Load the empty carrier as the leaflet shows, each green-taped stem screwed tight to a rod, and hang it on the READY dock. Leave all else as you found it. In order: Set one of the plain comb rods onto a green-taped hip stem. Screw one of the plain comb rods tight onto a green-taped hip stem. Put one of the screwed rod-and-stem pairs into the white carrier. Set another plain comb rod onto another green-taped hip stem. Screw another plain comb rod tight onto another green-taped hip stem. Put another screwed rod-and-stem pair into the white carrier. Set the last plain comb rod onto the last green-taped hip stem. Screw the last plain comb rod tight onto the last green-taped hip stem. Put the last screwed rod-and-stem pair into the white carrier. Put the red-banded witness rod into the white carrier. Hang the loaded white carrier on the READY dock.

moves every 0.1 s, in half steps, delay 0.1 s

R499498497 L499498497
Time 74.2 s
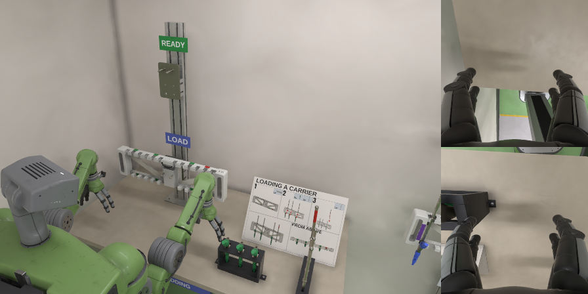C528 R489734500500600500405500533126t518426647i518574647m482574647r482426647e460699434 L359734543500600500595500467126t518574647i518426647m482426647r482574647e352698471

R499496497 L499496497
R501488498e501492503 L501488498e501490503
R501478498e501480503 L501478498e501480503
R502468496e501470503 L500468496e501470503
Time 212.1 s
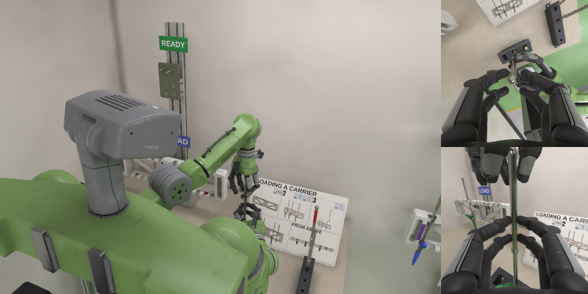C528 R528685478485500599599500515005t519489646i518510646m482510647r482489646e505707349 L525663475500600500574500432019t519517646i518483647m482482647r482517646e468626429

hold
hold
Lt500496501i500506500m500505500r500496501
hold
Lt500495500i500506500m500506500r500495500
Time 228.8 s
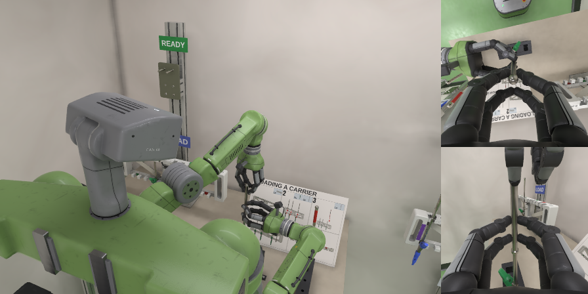C528 R529685478419500558558500581004t519490647i518511647m482510646r482490646e532698381 L530664483500600500419500558005t519508647i518487647m482494645r482505646e475629436

R495500496500528500500 L500500496501528498500i502521490
R494498493501536498500 L499500493501536498500i502521490
R492500494500538500500 L499500491500536500500i502521490
R492500494500538500500 L499500491500536500500i502521491
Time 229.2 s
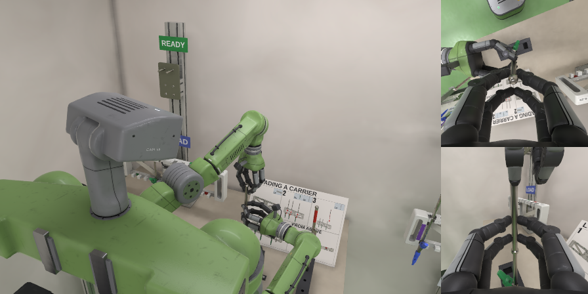C528 R529685478432500573573499568004t519490647i518511647m482510646r482490646e523704371 L531664482500600500432500573005t518508647i518487647m482494645r482505646e476629436

R493500497500536500500 L499500493500538500500i502521491
R492500499500536500500 L499500493500538500500t500489495i502518492m500511495r500489494
R492500499500536500500 L498500495501536498500t500488494i501520491m500513493r500487493
R492500499500536500500 L499500493501536498500t500487494i501521491m500514493r500486493
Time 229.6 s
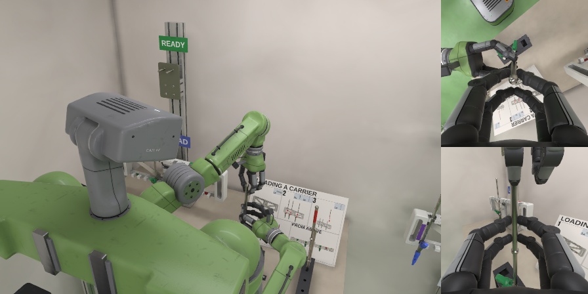C528 R528685477453500588588500547004t519490647i518511647m482510646r482490646e514707360 L532664481500600500454500589005t518509647i518487647m482494645r482505645e476629436

R492500499500538500500 L499500493500536500500i501521491
R492500499500538500500m500472484r500526486 L499500493500536500500i501521491
R492500499500538500500 L499500493500536500500i501521490
R492500499500536500500 L499500493500536500500i501521490
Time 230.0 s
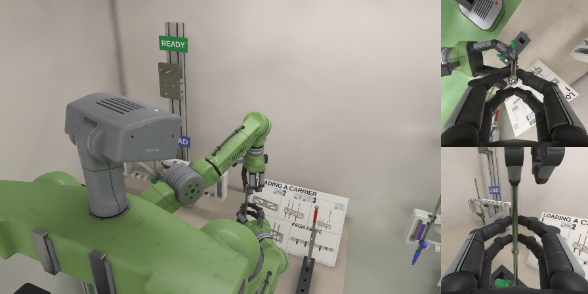C528 R528685478475500597597500525003t519491646i518511647m482511646r482491645e508708352 L533664480500600500475500597005t519508647i518487647m482494645r482505645e476629435

R491500496500534500500 L499498493501534498500i501521490
R493498497500522500500 L498498495501522498500i501521490
Li501521490
Li501521490
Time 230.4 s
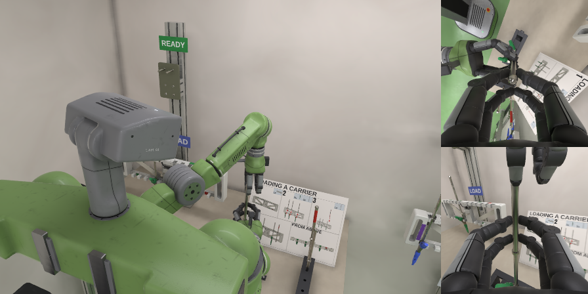C528 R528685478497500600600500503003t519492646i518511647m482511646r482491645e504707345 L533664479500600500497500600005t519508647i518487647m482494645r482505645e477629434

Rt500518490m500471483r500524488 Li502521490
R497500497500498500500 L494498498500498500500i502521490
R497500497500486500500 L494498500500486500500i502521490
R500500496500474500500e505506513 L493498501500474500500i502521490e496486500
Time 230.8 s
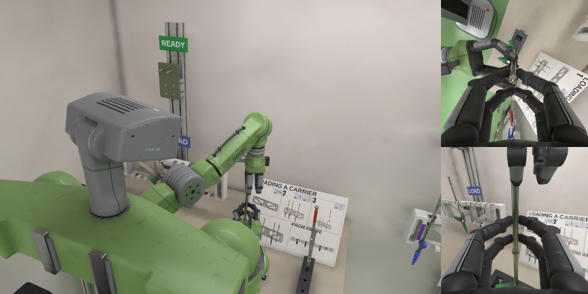C528 R528685478497500600600499503003t519492646i518511647m482511646r482491645e504707345 L533664479500600500497500600005t519508647i518487647m482494645r482505645e477629434

R501500498500466500500i500469481m500471482 L494500504501466498500i502521490
R501500498500466500500t500514494i500475488m500477488r500518492 L494498504501466498500i502521490e494484500
R499498497500478500500t500505498i500491497m500492497r500507498 L495498502500480500500i502521491
Rt500500499i500501501m500501501r500500499 Li502521491
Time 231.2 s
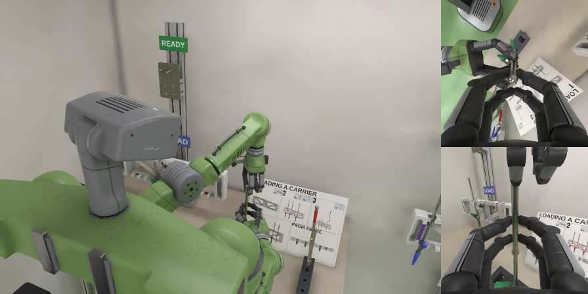C528 R528685477474500597597499526003t519491646i518511647m482511646r482491646e508708353 L533664480500600500473500596005t519508647i518487647m482494645r482505645e475625434

R497498497500498500500t500499499i500501500m500501500r500500499 L496498498i502521491
Rt500499499i500501499m500502499r500499499 Li502521491
Rt500498500i500501499m500502499r500498500 Li502521490
R496498498t500494500i500505499m500505499r500494500 Li502521490
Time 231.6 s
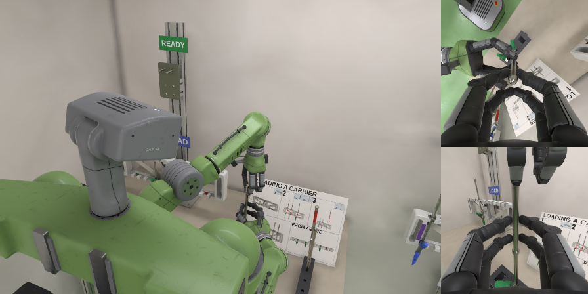C528 R528685477472500596596500528009t519489646i518514648m482514647r482489645e508708353 L533664480500600500473500596005t518508647i518487647m482494645r482505645e475625434

Rt500490501i500509499m500509500r500490501 Li502521490
Rm500507500 Li502521491
Ri500504500m500504501 Li502521491
Rt500498500 Li502521491
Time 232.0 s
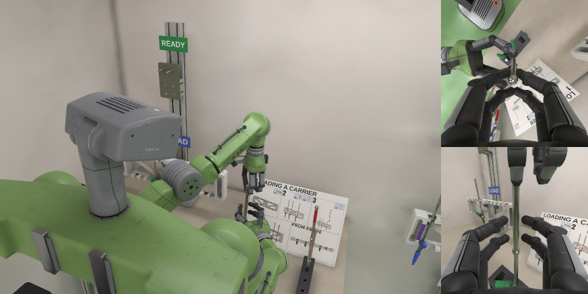C528 R528685477472500596596500528026t519480647i518522647m482522646r482480646e508708353 L533664480500600500473500596005t518508647i518487647m482494645r482505645e475625434

Ri500499500 Li502521491
Rm500499500 L494500498500498500500i502521491
R496500498500504500500 L494500498500494500500i502521490
R494500498500508500500t500503500i500497500m500496499r500502500 L494498500500490500500i502521490
R492502494500512500500t500502499i500496499m500495498r500503499 L492498499500482500500i501521491
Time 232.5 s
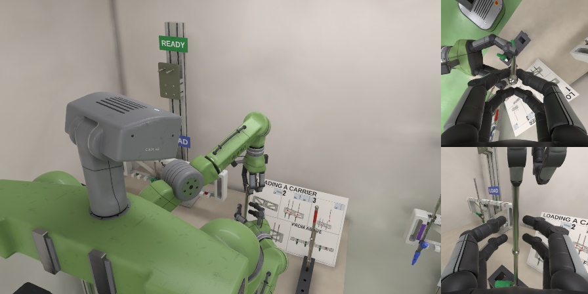C528 R528686477474500597597500526026t519479646i518522647m482522647r482479646e507708352 L533664480500600500470500595005t518508647i518487647m482494645r482505645e475625434

R490502494500516500500t500509497i500487496m500486495r500512496 L489498500500476500500i501521491
R492500494500514500500t499500500i500499500m500499500r500500501 L489500500500472500500i501521491
R493498495501510498500t500506499i500491498m500492498r500508498 L489498500501468498500i501521491
R495498496t500510497i500485494m500485494r500513495 L489498500501466498500i501521490
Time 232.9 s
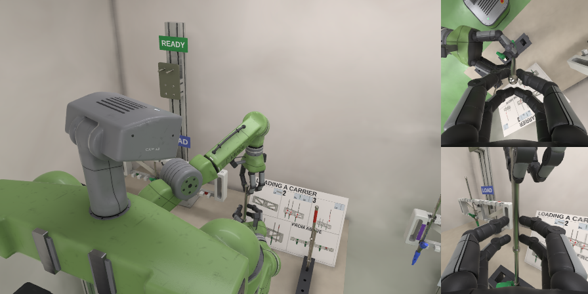C528 R527686477483500599599500517014t519485645i518515645m482515645r482486644e505708348 L532664481500600500456500590005t518508647i518487647m482494645r482505645e474624434

Rt500513495i500482492m500482492r500518492 L491500501500466500500i501521490e499504502
Rt500495502i500506502m500506503r500493503 L494500500500470500500i501521491e501504503
Rt500491503i500509503m500510504r500491504 L494498500500474500500
Rt500490504i500509504m500511504r500490504 L494498500500482500500
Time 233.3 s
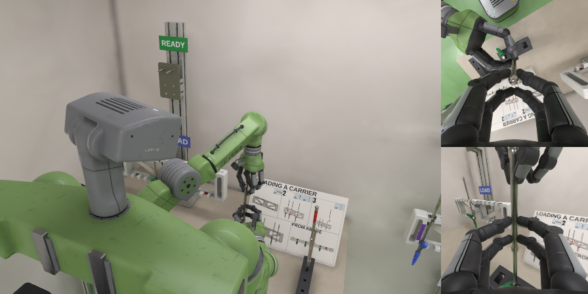C528 R527686476485500599599499515009t519488645i518513645m482512645r482488645e505708347 L531664481500600500434500575005t518509647i518488647m482494645r482505645e473624434

Rt500496502i500505502m500505502r500495502 L494500498500488500500e501504503
Rt500501500i500500501m500500499r500499500 L494500498
Rt500502499i500498499m500498499r500502499 L494500498500498500500
Rm500498499
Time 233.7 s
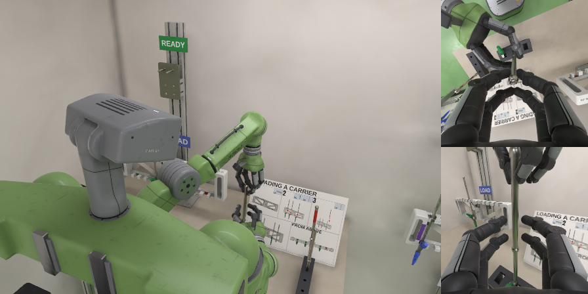C528 R527686476485500599599499515022t519481647i518520648m482520648r482481648e505708347 L530664481500600500428500570005t518509647i518488647m482494645r482505645e473624434

hold
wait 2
R497498501t500505500i500495500m500495500r500505500
R499498502
R499498502t500505500i500495500m500495500r500505500
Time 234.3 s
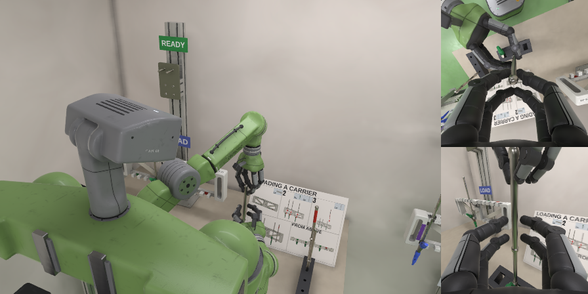C528 R527686476485500599599499515015t519485647i518516647m482516647r482484647e505708348 L530664481500600500428500570005t518509647i518488647m482494645r482505645e473624434

Rt500505500i500495500m500495500r500505500
Rt500501500i500495500m500495500r500501500
Ri500499500m500495500 Lt500490495i500516493m500510495r500490495
R498500499t500504498i500496498m500496498r500505498 Lt500497499i500505499m500504499r500496499
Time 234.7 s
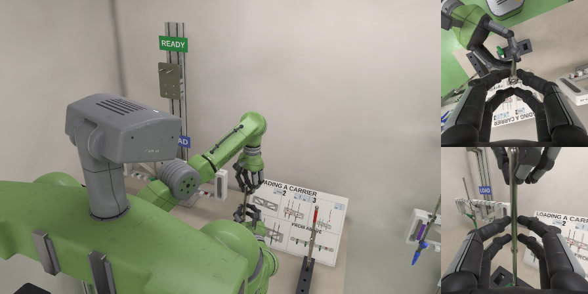C528 R527686477485500599599499515008t519487647i518512647m482512647r482487647e505708348 L530664481500600500428500570005t518509647i518488647m482494645r482505645e473624434

Rt500509496i500490495m500491495r500512495 L497498497t500501500i500499500m500499500r500501500
Rt500513495i500484493m500486493r500518492 Lt500501500i500499500m500499500r500501500
Rt500513495i500483493m500485493r500518492 Lt500502500i500498500m500498500r500502500
Ri500484493m500485493 Lt500502500m500498500r500502500
Lt500506500i500495499m500494500r500506500
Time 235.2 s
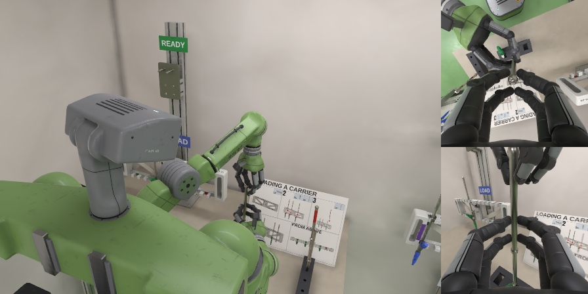C528 R527686477485500599599499515005t519490646i518511646m482510646r482489646e505708348 L530664481500600500428500570010t518511647i518485648m482492646r482508646e473624434

Ri500483492 Lt500510499i500490498m500488500r500512500
Rm500484493 Lt500511500i500490499m500487501r500513501
Lt500507500i500495500r500510501
Li500499500
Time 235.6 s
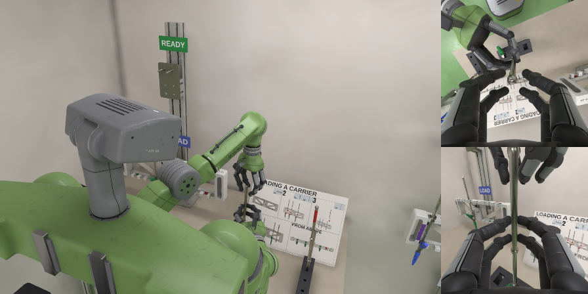C528 R527686477485500599599499515005t519490646i518511646m482510646r482489646e505708348 L530664481500600500428500570031t518522647i518475647m482480646r482520647e473624434

Lt500501499i500502500r500503500
hold
Li500501500m500499500
L496500498500506500500t500502500i500498500m500497500r500503500
L498500495500530500500
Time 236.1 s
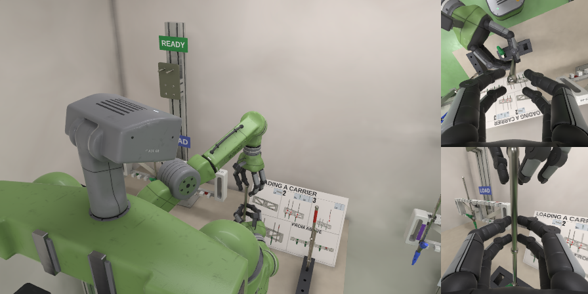C528 R527686477485500599599499515005t519490646i518511646m482510646r482489646e505708348 L530664481500600500428500570030t518523646i518477647m482478647r482523647e473624434

L502498490500560500500r500502500
L503498486500586500500
L502498484500602500500
L499500482500610500500
